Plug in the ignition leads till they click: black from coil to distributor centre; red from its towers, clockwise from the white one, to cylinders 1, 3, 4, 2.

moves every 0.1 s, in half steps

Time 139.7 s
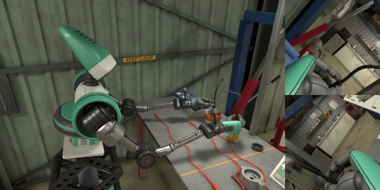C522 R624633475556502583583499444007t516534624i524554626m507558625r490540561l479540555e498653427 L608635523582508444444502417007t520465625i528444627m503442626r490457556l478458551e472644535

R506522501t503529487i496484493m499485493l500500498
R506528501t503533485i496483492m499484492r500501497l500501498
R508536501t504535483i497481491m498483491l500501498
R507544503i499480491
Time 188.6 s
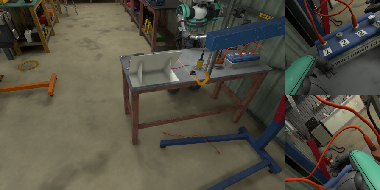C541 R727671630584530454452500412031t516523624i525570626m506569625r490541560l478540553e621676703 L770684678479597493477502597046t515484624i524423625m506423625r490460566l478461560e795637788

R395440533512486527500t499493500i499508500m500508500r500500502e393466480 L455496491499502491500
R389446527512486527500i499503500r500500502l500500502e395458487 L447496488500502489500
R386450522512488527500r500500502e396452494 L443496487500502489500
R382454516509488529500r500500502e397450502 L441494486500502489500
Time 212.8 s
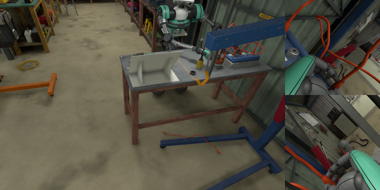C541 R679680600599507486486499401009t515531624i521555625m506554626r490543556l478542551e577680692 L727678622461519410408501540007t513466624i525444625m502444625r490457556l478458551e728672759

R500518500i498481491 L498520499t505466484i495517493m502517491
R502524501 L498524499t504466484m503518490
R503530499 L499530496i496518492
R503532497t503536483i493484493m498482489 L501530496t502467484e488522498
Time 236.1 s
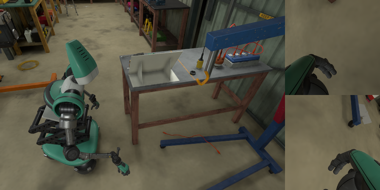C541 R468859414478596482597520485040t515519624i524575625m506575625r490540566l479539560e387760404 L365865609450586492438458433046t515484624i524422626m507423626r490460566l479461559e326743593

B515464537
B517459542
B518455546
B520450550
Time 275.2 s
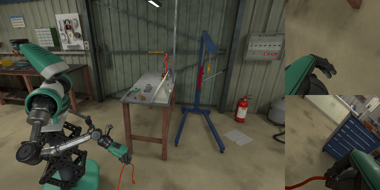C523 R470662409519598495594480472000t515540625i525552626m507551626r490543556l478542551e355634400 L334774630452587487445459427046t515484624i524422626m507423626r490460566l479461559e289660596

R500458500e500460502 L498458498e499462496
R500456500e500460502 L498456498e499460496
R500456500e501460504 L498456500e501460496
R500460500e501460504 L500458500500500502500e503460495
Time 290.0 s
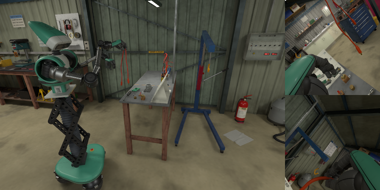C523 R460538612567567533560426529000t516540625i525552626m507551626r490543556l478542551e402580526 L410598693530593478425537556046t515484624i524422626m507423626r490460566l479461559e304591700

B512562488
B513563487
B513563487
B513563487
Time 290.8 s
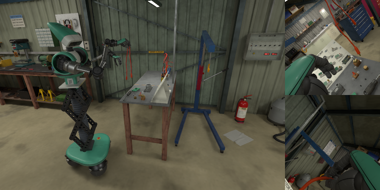C523 R466538656569567528562426525000t516540625i525552626m507551626r490543556l478542551e402580574 L423598741528593476430537561046t515484624i524422626m507423626r490460566l479461559e318591756

B512560488
B512559488
B512557488
B511555489
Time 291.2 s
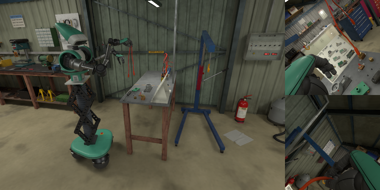C523 R470538677570567526563426522000t516540625i525552626m507551626r490543556l478542551e403580597 L430598763527593475432537563046t515484624i524422626m507423626r490460566l479461559e325591781

B510552490
B510549490
B510547491
B509544491
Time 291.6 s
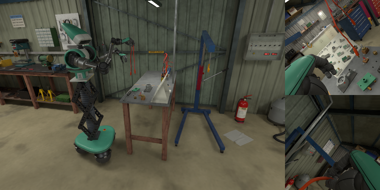C523 R474538695570567523564426521000t516540625i525552626m507551626r490543556l478542551e405580616 L436598782526593474434537565046t515484624i524422626m507423626r490460566l479461559e333591803

B508540492
B507536493
B506533494
B506529494
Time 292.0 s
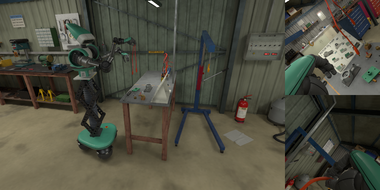C523 R478538708571567522564426519000t516540625i525552626m507551626r490543556l478542551e406580631 L442598796526593474435537567046t515484624i524422626m507423626r490460566l479461559e338591819

B505525495
B504521496
B503517497
B502512497
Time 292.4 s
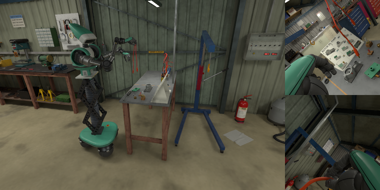C523 R480538715571567521564426518000t516540625i525552626m507551626r490543556l478542551e407580639 L445598804525593473436537568046t515484624i524422626m507423626r490460566l479461559e342591828

B501508498
hold
B501503500
B501505499
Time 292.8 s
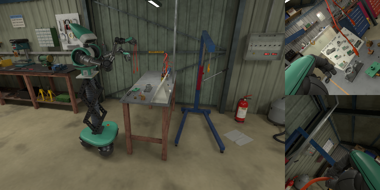C523 R480538717571567521564426518000t516540625i525552626m507551626r490543556l478542551e408580641 L445598805525593473436537568046t515484624i524422626m507423626r490460566l479461559e343591830

B502510498
B503514497
B504519497
B504523496
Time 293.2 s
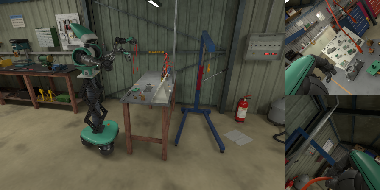C523 R481538721571567520565426517000t516540625i525552626m507551626r490543556l478542551e408580646 L447598809525593473437537568046t515484624i524422626m507423626r490460566l479461559e345591836

B505527495
B506531494
B507535494
B508539493
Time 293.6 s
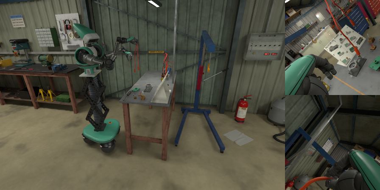C523 R484538731572567519565426516000t516540625i525552626m507551626r490543556l478542551e410580658 L452598820525593473438537569046t515484624i524422626m507423626r490460566l479461559e350591849

B508542493
B509545492
B510548491
B510551490
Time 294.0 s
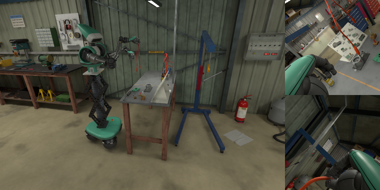C523 R489538747572567517565426515000t516540625i525552626m507551626r490543556l478542551e414580675 L459598837524593472440537571046t515484624i524422626m507423626r490460566l479461559e358591867

B510553490
B511555490
B512557490
B512560490
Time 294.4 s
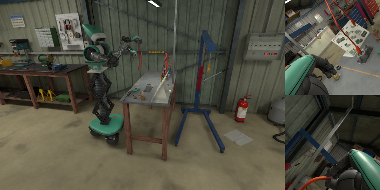C523 R496538765573567515566426513000t516540625i525552626m507551626r490543556l478542551e418580696 L468598856523593471442537573046t515484624i524422626m507423626r490460566l479461559e368591890

B512561489
B512562488
B513562488
B513563489
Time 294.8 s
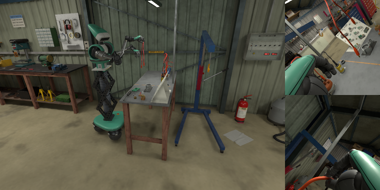C523 R504538786573567513566426511000t516540625i525552626m507551626r490543556l478542551e424580719 L479598878522593471444537574046t515484624i524422626m507423626r490460566l479461559e380591915

B513564489
B512564489
B512563488
B512562489
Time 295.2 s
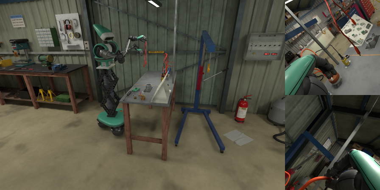C523 R513538808574567510566426509000t516540625i525552626m507551626r490543556l478542551e430580743 L492598900521593470447537576046t515484624i524422626m507423626r490460566l479461559e393591940

B513561489
B512560489
B512558489
B511556490
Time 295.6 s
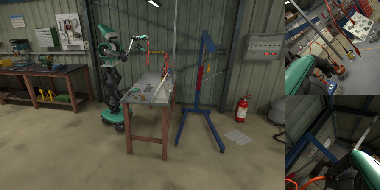C523 R522538827574567508567426506000t516540625i525552626m507551626r490543556l478542551e437580766 L504598921520593469449537578046t515484624i524422626m507423626r490460566l479461559e407591964

B511554490
B510552491
B510549491
B509546492
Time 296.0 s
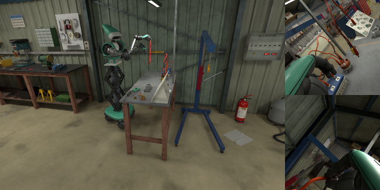C523 R531538845574567506567426505000t516540625i525552626m507551626r490543556l478542551e444580785 L515598938519593469452537579046t515484624i524422626m507423626r490460566l479461559e419591984

B509543492
B508540493
B507536493
B506532494
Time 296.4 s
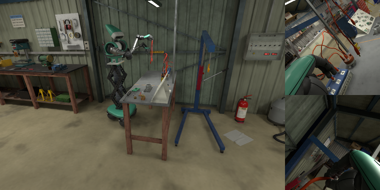C523 R538538857574567504567426503000t516540625i525552626m507551626r490543556l478542551e450580800 L524598951519593468453537580046t515484624i524422626m507423626r490460566l479461559e429591999

B505528495
B505524496
B504520496
B503516497
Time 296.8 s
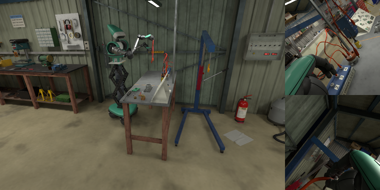C523 R542538865574567503567426502000t516540625i525552626m507551626r490543556l478542551e454580809 L530598959518593468454537581046t515484624i524422626m507423626r490460566l479461559e436591999

B502512498
B502507499
hold
hold
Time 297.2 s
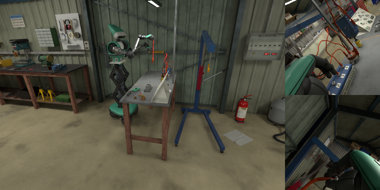C523 R544538868574567503567426502000t516540625i525552626m507551626r490543556l478542551e455580812 L532598962518593468455537581046t515484624i524422626m507423626r490460566l479461559e438591999

R499498494500500500500
hold
hold
R499500504
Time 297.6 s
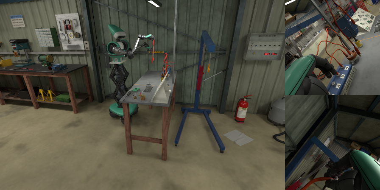C523 R543538867574567503567426502000t516540625i525552626m507551626r490543556l478542551e455580812 L531598961518593468455537581046t515484624i524422626m507423626r490460566l479461559e438591999

hold
hold
hold
hold
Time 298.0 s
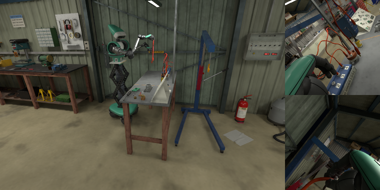C523 R543538867574567503567426502000t516540625i525552626m507551626r490543556l478542551e455580812 L531598962518593468455537581046t515484624i524422626m507423626r490460566l479461559e438591999

hold
hold
hold
hold
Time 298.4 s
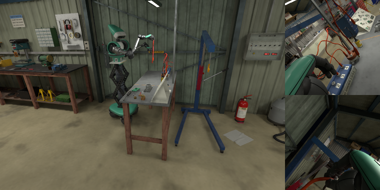C523 R543538867574567503567426502000t516540625i525552626m507551626r490543556l478542551e455580812 L531598962518593468455537581046t515484624i524422626m507423626r490460566l479461559e438591999

hold
hold
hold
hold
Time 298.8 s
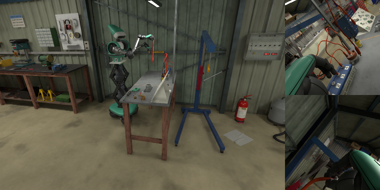C523 R543538867574567503567426502000t516540625i525552626m507551626r490543556l478542551e455580812 L531598961518593468455537581046t515484624i524422626m507423626r490460566l479461559e438591999

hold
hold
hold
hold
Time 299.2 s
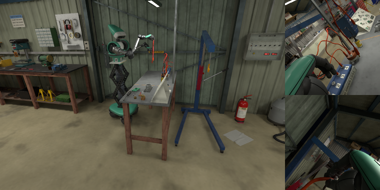C523 R543538867574567503567426502000t516540625i525552626m507551626r490543556l478542551e455580812 L531598962518593468455537581046t515484624i524422626m507423626r490460566l479461559e438591999

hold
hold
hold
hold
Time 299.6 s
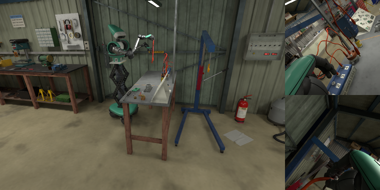C523 R543538867574567503567426502000t516540625i525552626m507551626r490543556l478542551e455580812 L531598962518593468455537581046t515484624i524422626m507423626r490460566l479461559e438591999

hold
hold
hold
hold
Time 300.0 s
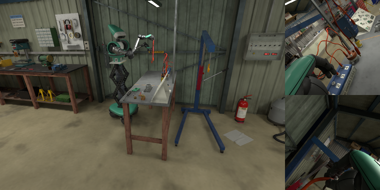C523 R543538867574567503567426502000t516540625i525552626m507551626r490543556l478542551e455580812 L531598962518593468455537581046t515484624i524422626m507423626r490460566l479461559e438591999

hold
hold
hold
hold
